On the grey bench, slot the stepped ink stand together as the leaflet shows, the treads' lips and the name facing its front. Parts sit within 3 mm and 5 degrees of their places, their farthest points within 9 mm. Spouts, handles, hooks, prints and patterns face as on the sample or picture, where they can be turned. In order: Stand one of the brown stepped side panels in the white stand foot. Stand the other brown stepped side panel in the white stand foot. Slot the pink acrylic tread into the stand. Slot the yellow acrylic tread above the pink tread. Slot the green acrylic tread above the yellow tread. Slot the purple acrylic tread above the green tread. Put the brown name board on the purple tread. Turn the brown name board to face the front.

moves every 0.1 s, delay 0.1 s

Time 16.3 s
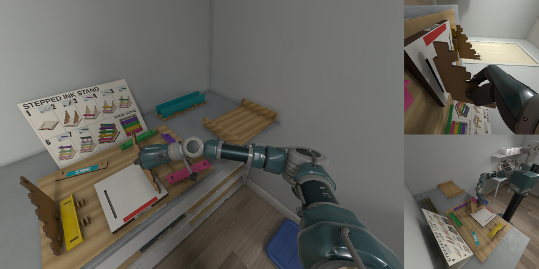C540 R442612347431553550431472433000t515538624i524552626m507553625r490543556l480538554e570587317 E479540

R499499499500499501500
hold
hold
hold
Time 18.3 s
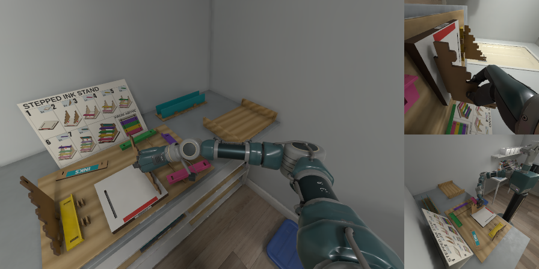C540 R441615347434554553430482431000t514538624i524552626m507553625r490543556l480538554e568582320 E479540

hold
R500501498
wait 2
R498503496502500498500
R497505495503500497500
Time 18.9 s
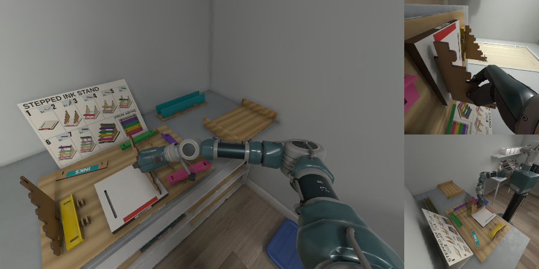C540 R441615347435554553430483431000t514538624i524552626m507553625r490543556l480538554e568581320 E479540

R498508495
R500511497
R501515499498500500500
R501517499
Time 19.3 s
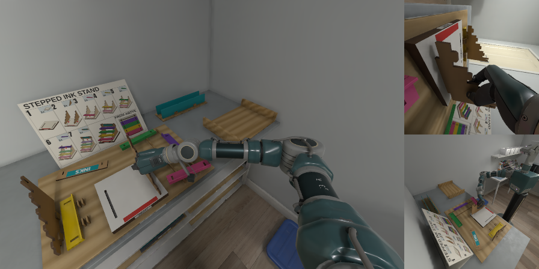C540 R440617346436553555430486430000t513538624i524552626m507553625r490543556l480538554e567579322 E479540

R502512498
hold
R500509499
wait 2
R500504499499500500500
R500500498499500501500
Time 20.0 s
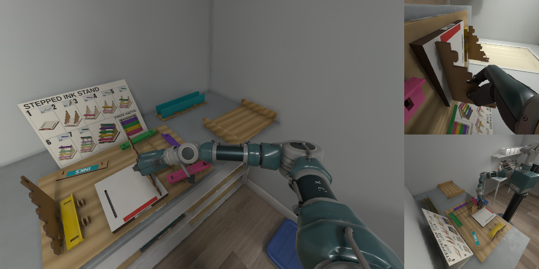C540 R440618347435553554430485430000t513538624i524552626m507553625r490543556l480538554e566582321 E479540

R500500498499500501500
R500500498
hold
hold
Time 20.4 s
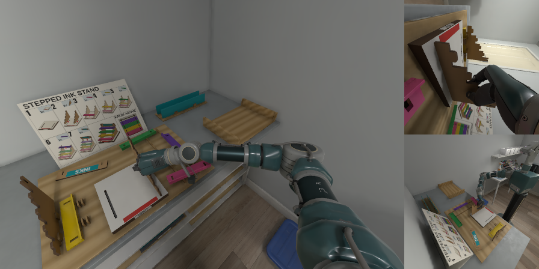C540 R440618346434553554430483431000t514538624i524551626m507553625r490543556l480538554e567583320 E479540

Rt500494500i501507501m501507500l499500500
Rt499481501i500507501m502507500
Rt500480501i499507501m503507499
Rt499478500i498507500m501507499
Rt498486499i498507500m498507499
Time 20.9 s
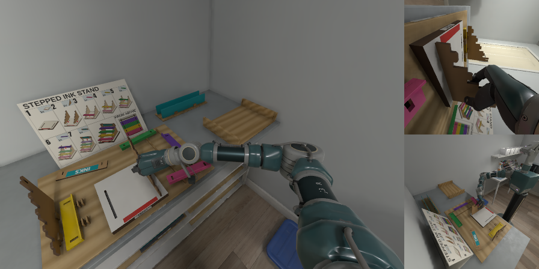C540 R441618346434553554430483431023t513521625i523559627m510560625r490543556l478538554e568583320 E479540

Rt499495499i498507500m498509500
Ri499507500m497510501
Rt500502500i499507499m497511501
Ri500507499m497511501
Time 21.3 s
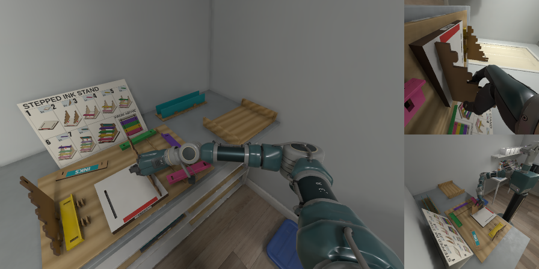C540 R441618346434553554430483431041t512513624i521567626m507571625r490543556l478538554e568583320 E479540

Ri500508499
Ri500510500
hold
hold
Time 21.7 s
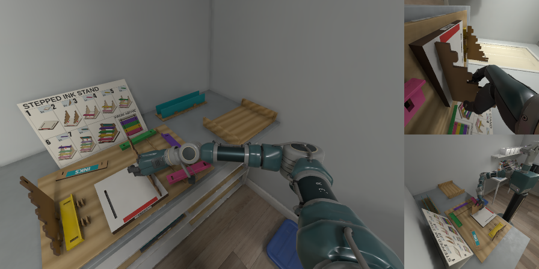C540 R441618346434553554430483431050t512513624i521578626m504580625r490543556l478538554e568583320 E479540

R508493492t503498501i503503500m502502500r500497510l501500504e510493498
R516487485e519486496
R522481481e525480494
R520481478r500500502l500500501
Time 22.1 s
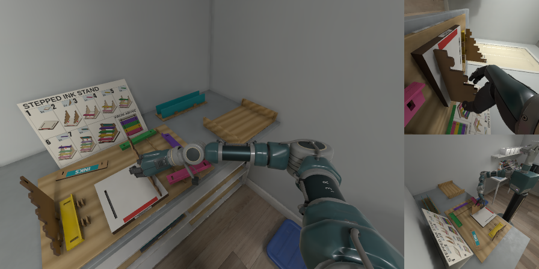C540 R445615342434553554430483431055t514512625i524582626m506582625r490540565l479538558e571580319 E479540

R511483475500501499500r500500501l500501501e515480497
R501486471
R492487468501501498500l500501501
R477492464501500497500
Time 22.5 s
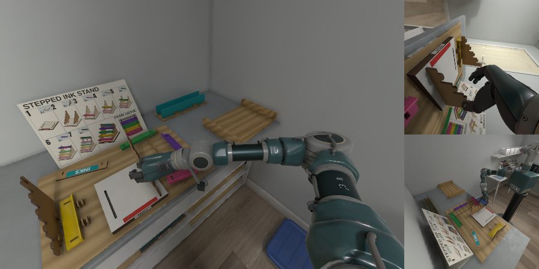C540 R449608333435553554430484431056t515511625i524582626m506582625r490540566l479539559e577572318 E479540

R460496461502501498500
R448500459502501498500
R444501458
R442502457502501498500
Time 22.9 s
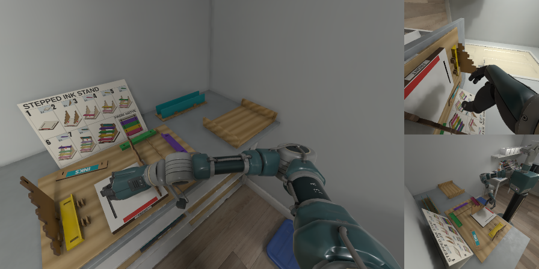C540 R433607317437554555429488431056t515511625i524582626m506582625r490540566l478539559e564585321 E479540

R441502457502502497500
R439502459502502496500
R438501461503502496500
R440503466503502496500
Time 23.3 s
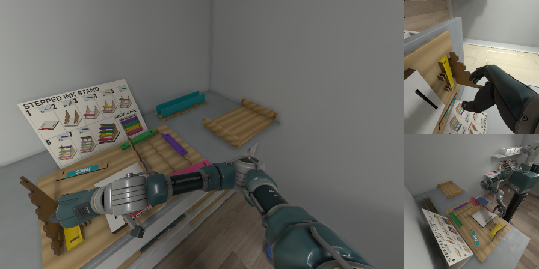C540 R409607301441556558426492433056t515511625i524582626m506582625r490540566l478539559e533597320 E479540

R444504472503502495500
R456506484503501496500
R469507494502500497500
R484507501501500499500e487493498
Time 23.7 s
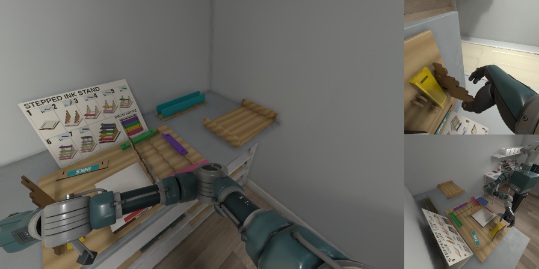C540 R389609292446557562424499435056t515511625i524582626m506582625r490540566l478539559e507598314 E479540

hold
hold
hold
R500500499
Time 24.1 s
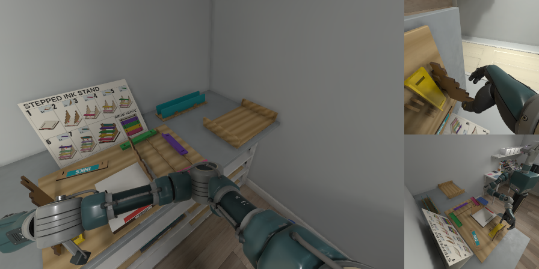C540 R386610292446557562424500435056t515511625i524582626m506582625r490540566l478539559e503596313 E479540

R498503502t500503500i500496500m500496500
R492509508499500501500t500504500i500495500m500495500e499493504
R487514515t500504500i500495500m500495500e498486507
R484516519499500501500t500504500i500495500m500495500e496482507
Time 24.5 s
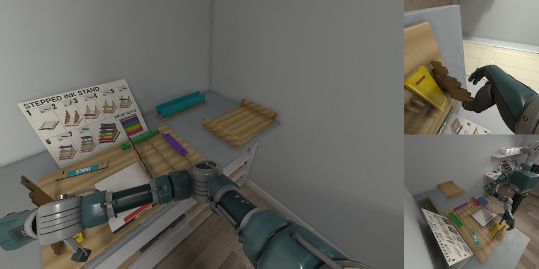C540 R384613294446557561424499435049t515514625i524578626m506578625r490540566l478539559e503595313 E479540

R484516518499500501500t500504500i500494500m500495500e495487503
R487514515t500504500i500494500m500495500e495494500
R491511510t500505500i500494500m500495500e496498499
R496505505t500505500i500494500m500495500
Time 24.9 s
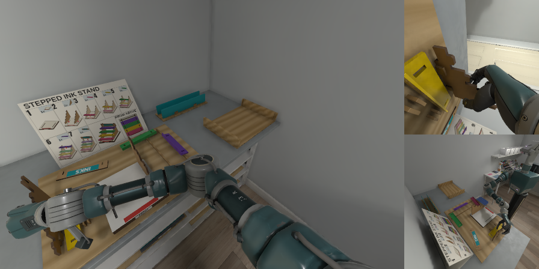C540 R378619301445558561424498435038t515519625i524571626m506572625r490540566l478539559e501590315 E479540

Rt500505500i500494500m500495500
R500499499t500506500i500494500m500495500
Rt500506500i500494500m500495500
Rt500506500i500494500m500495500
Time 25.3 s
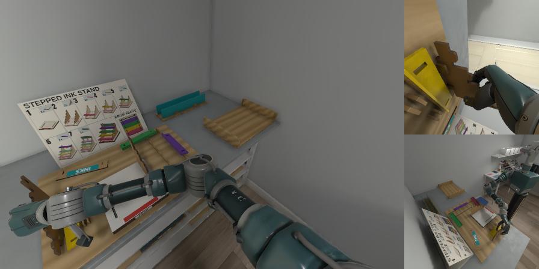C540 R377620302445557561425498434024t515525625i524564626m506566625r490540566l478539559e500589315 E479540

Rt500506500i500494500m500495500
Rt500506500i500494500m500495500
Rt500506500i500493500m500495500
Rt500506500i500493500m500494500
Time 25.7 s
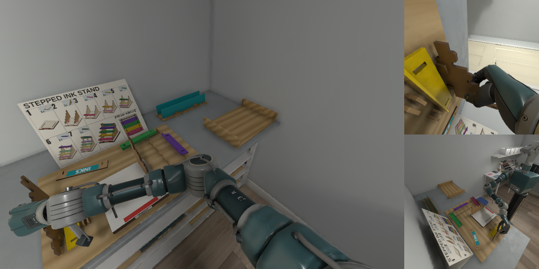C540 R377620302445557561425498434010t515532625i524556626m506560626r490540566l478539559e500589315 E479540

Rt500506499m500494499
Rt500501500i499497499m500494500
Rt500505498i498494498m500499499
Rt502519493i497489496m500494496r500500498l501500499
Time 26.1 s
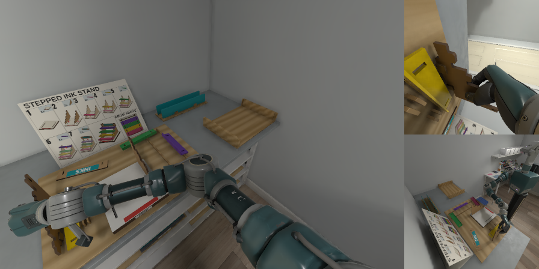C540 R377620302445557561425497434003t515534625i524552626m506553626r490540566l478539559e500589315 E479540

Rt504532486i496485494m499489493r500500497l501500497
Rt505537481i494482491m499487492
Rt504536482m499488493r500500497l501500497
Rr500500497
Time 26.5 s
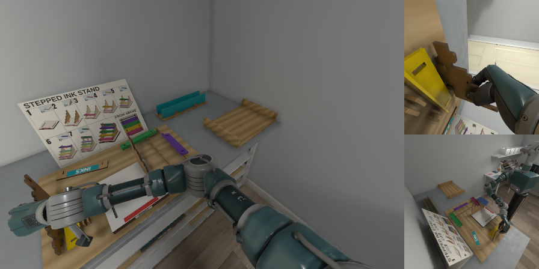C540 R377620302445557561425497434000t516537624i526551626m504551624r490540563l479539557e500590315 E479540

R501491499r500500497l500500498
R501479499i492481491r500500497l500500498
R507468503500500501500
R517466508499500502500m503488493r500501497l500501498
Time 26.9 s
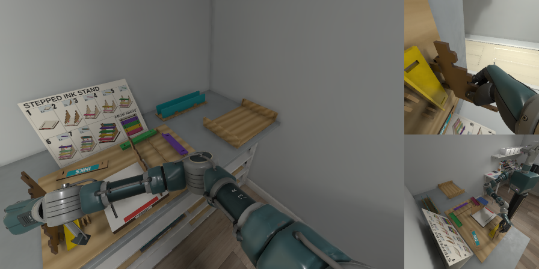C540 R378615302445557561425497434000t515537624i525552626m502551623r490540560l479539554e500587315 E479540

R531476517498500503500
R543488524497500504500t503534483i495478490
R550498529496501504500i495479490m497489494r499501499l500501499
R552500529495501505500
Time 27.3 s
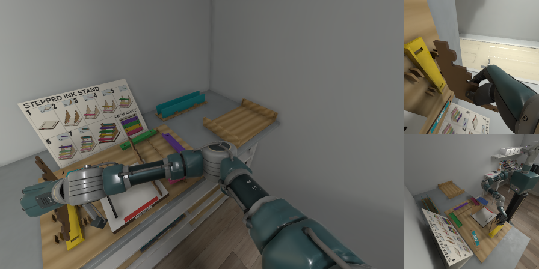C540 R391607310443557559425492435000t516537624i523552626m509552624r490541557l479540552e512584322 E479540

R550500528496501505500
R548500527496501505500i494481491m500486492r500501499l500501499
R536505520497500503500
R521513511498500502500
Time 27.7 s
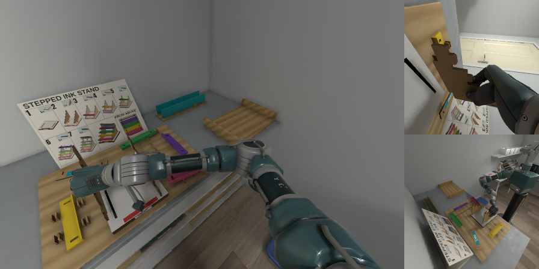C540 R411607322439556556425482437000t514537624i525551626m507553625r490542556l478542551e536585325 E479540

R507514503
R501508500
Rt505534483i494483492r500501500
hold
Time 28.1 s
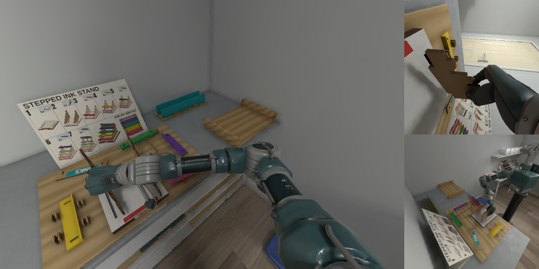C540 R414611324439556556425481437000t514537624i525550626m509554625r490542556l478542551e543586325 E479540

hold
Rt506534483m496485491l501498502
hold
Rl502498502
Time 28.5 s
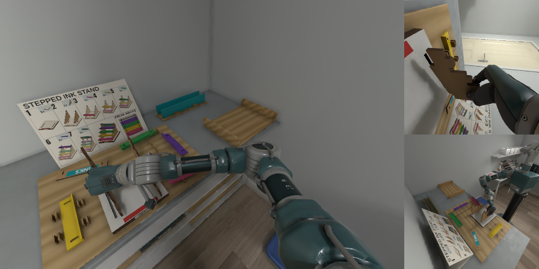C540 R414611324439556556425481437000t513538624i522551626m506554625r490543556l478541552e543587325 E479540

Ri497481491l502498502
hold
hold
hold
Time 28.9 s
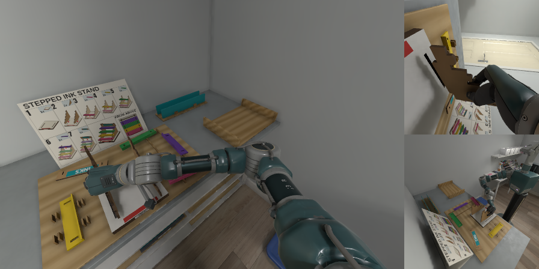C540 R414611324439556556425481437000t513538624i522551626m505553624r490543557l480538554e543586325 E479540

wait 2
R500502498498500502500
R499504497496499503500
R500506497495499505500
R499505496494499505500
R500505497495499504500
